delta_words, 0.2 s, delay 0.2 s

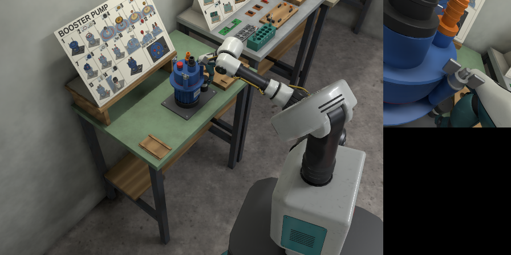R 48 1046 1120, -9 99 -8, -59 1 81, 45, tips 15 16 124, 24 76 125, 6 76 125, -10 42 59, -22 41 54. Base. Camera 1898, 0 77 63, 100 0 0

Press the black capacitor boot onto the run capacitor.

R right 1 up 22 away 2 tipaway 0 open 2t500499500i500501500m500501500r500499506l501499505 B500500500
